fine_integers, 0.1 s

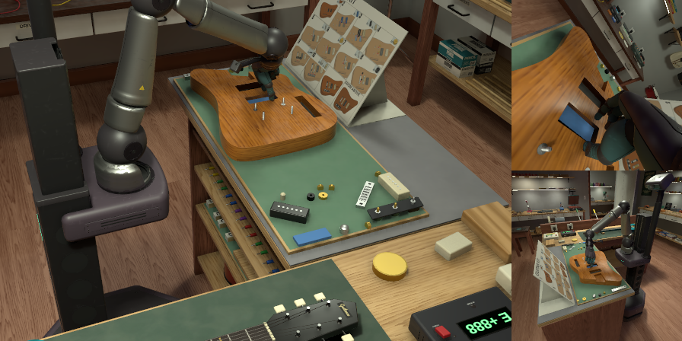R 513 171 929, 27 0 -96, 3 100 1, 25, tips 15 19 124, 15 75 125, 6 43 71, -9 41 62, -21 39 57. Base. Camera -184 -1321 1831, 33 74 -58, 92 -39 2
51281,17097,92866,447,28711,92,2482,1534,1896,12434,1495,7451,12530,632,4303,7056,-947,4080,6199,-2146,3925,5661,0,0,0

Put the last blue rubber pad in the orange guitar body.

51149,16398,93085,447,28709,92,2498,1550,1793,12438,1496,7498,12517,632,4369,7270,-947,4080,6330,-2132,3841,5778,-9,-3,0
